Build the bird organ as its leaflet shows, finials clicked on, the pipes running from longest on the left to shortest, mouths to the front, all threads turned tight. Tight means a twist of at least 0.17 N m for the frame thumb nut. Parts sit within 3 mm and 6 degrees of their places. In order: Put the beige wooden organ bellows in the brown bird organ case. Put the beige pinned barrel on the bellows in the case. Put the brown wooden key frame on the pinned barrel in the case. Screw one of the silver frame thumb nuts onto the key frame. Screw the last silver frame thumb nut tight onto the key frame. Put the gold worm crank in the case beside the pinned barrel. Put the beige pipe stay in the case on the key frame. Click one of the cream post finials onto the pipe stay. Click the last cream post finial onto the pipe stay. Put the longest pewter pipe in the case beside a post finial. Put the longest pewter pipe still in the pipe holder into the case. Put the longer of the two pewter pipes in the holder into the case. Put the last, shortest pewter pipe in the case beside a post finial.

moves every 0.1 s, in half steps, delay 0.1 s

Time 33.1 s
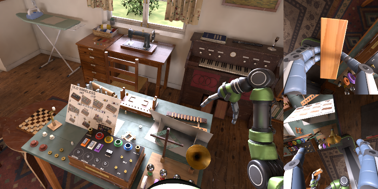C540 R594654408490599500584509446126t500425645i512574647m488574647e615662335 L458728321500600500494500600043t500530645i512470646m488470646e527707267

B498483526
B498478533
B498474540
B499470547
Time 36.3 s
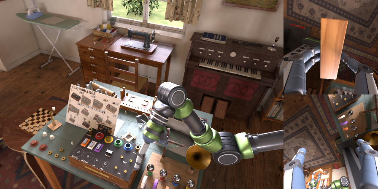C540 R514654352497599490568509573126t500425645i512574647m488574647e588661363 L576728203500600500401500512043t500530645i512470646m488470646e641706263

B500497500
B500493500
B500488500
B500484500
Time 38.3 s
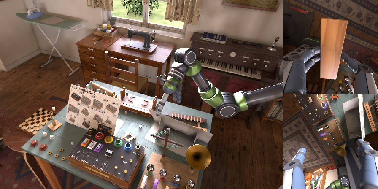C540 R539654422498600490567509573126t500425645i512574647m488574647e613661434 L602728273500600500401500511043t500530645i512470646m488470646e667706335

B500432500
B500430500
B500428501
B499427500
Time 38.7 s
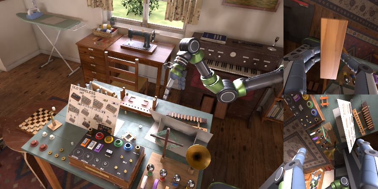C540 R548654446498600490568509573126t500425645i512574647m488574647e621661455 L610728298500600500401500511043t500530645i512470646m488470646e675706355

B499426500
B500425500
B501424501
B500423501
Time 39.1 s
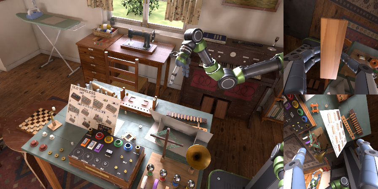C540 R560654480498600490567509573126t500425645i512574647m488574647e634661492 L623728331500600500401500511043t500530645i512470646m488470646e688706393

B500423501
B500423500
B500423500
B500423500
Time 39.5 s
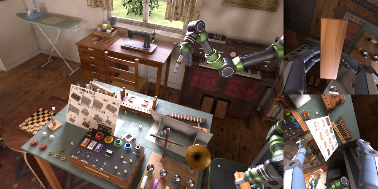C540 R569654507498600490567509573126t500425645i512574647m488574647e642661515 L632728359500600500401500511043t500530645i512470646m488470646e696706416

B500423501
B500424501
B500425500
B500426500
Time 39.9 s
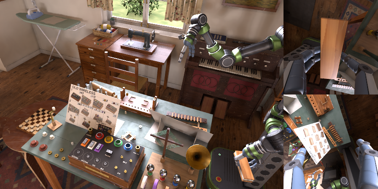C540 R580654538498599490567509574126t500425645i512574647m488574647e653661546 L644728389500600500401500511043t500530645i512470646m488470646e707706447

B500427500
B500429501
B500431500
B500432500
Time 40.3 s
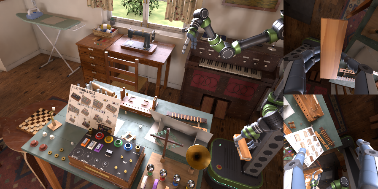C540 R591654567498599490567509574126t500425645i512574647m488574647e663661576 L654728419500600500401500511043t500530645i512470646m488470646e718706476

B500434500
B500436501
B500439501
B500441500
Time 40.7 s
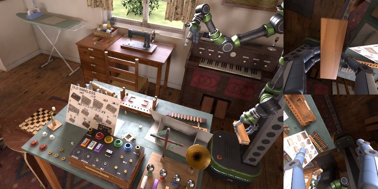C540 R600654593498599490567509574126t500425645i512574647m488574647e673661602 L663728445500600500401500511043t500530645i512470646m488470646e727706503

B499444500
B499447500
B500450501
B500453500
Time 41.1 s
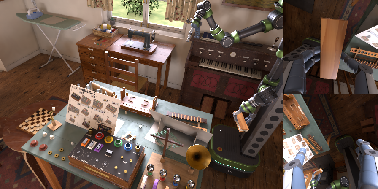C540 R608654615498599490567509574126t500425645i512574647m488574647e681661625 L671728467500600500401500511043t500530645i512470646m488470646e735706526

B500456500
B500460500
B500463501
B500467500
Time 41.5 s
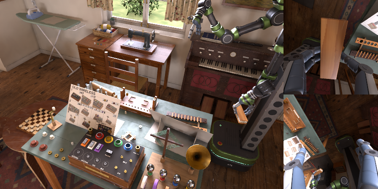C540 R613654633498599490567509574126t500425645i512574647m488574647e687661643 L677728485500600500401500511043t500530645i512470646m488470646e742706544

B500470500
B500474500
B500477501
B500482500
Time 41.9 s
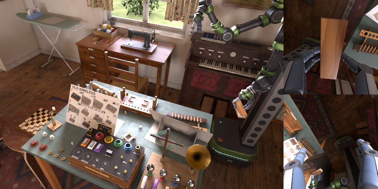C540 R618654644498599490567509574126t500425645i512574647m488574647e691661655 L681728496500600500401500510043t500530645i512470646m488470646e746706556

B500486500
B500490500
B500493500
hold
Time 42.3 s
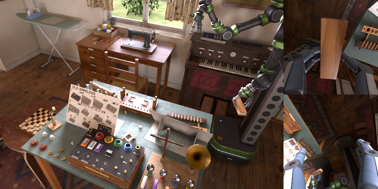C540 R619654649498599490567509574126t500425645i512574647m488574647e693661661 L683728501500600500401500510043t500530645i512470646m488470646e748706562

B505500499
B512502496
B522503493
B530504491
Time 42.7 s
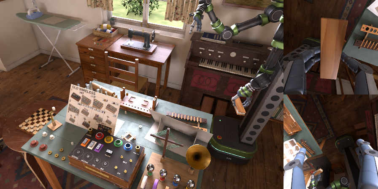C540 R618653651497600490567509573126t500425645i512574647m488574647e692661663 L680728502500600500401500511043t500530645i512470646m488470646e746706564

B538504489
B544505486
B549505484
B555505481
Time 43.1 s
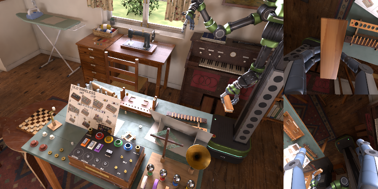C540 R603654660497599490569509571126t500425645i512574647m488574647e679661668 L661727510500600500401500514043t500530645i512470646m488470646e731706567

B559506479
B557507483
B555507484
B552506485
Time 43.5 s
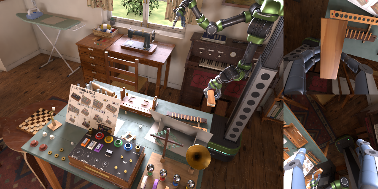C540 R583654675497600491574509567126t500425645i512574647m488574647e659659678 L632728522500600500402500520043t500530645i512470646m488470646e704707573

B547506485
B542504486
B536503488
B530503491
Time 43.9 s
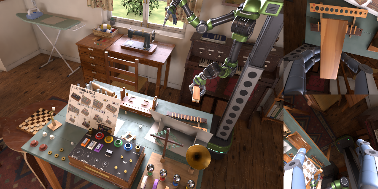C540 R568653689496599491577509564126t500425645i512574647m488574647e642660688 L610727533500600500403500524043t500530645i512470646m488470646e683707582

B522503493
B514502496
B506501499
B506500508
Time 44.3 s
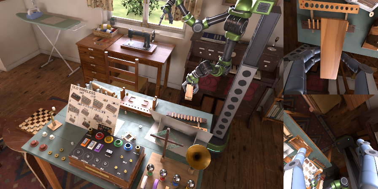C540 R560654694496600491578509562126t500425645i512574647m488574647e634660693 L599728538500600500403500526043t500530645i512470646m488470646e672707586

B513499520
B524498535
B533498547
B541498557
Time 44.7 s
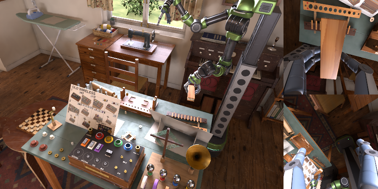C540 R552652686496599491573509568126t500425645i512574647m488574647e626659692 L602727533499600500402499519043t500530645i512470646m488470646e669707587

B547498565
B550498572
B552498576
B552498576
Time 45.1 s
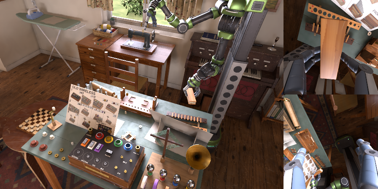C540 R520654665499599490558509581126t500425645i512574647m488574647e596659685 L600727525500600500400500499043t500530645i512470646m488470646e659707589

B552498572
B549498567
B543499562
B535499553
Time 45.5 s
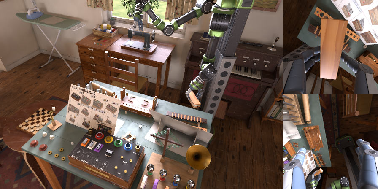C540 R494655636501599489540509591126t500425645i512574647m488574647e565660668 L602727516500600500402500478043t500530645i512470646m488470646e645707589

B526500541
B517500527
B509500513
hold
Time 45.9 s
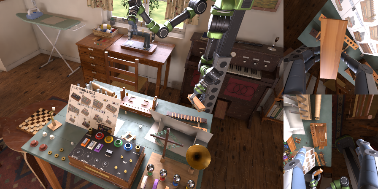C540 R487653615502600491529508595126t500425645i512574647m488574647e549660655 L607728508500600500406500467043t500530645i512470646m488470646e639707588

hold
hold
hold
hold
